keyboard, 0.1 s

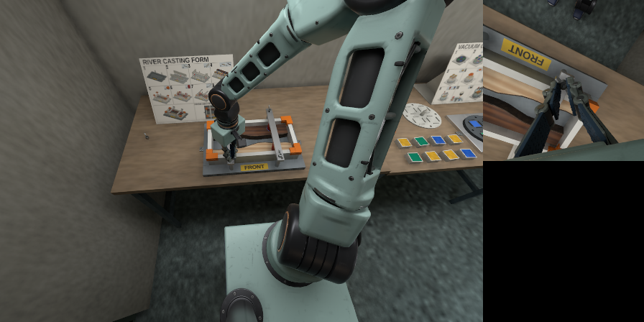R -42 584 392, 0 100 0, -70 0 -72, 14. Base. Head -5 58. Camera 1552, 0 85 53, 100 0 0

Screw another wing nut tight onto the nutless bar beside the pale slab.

> r2 x14
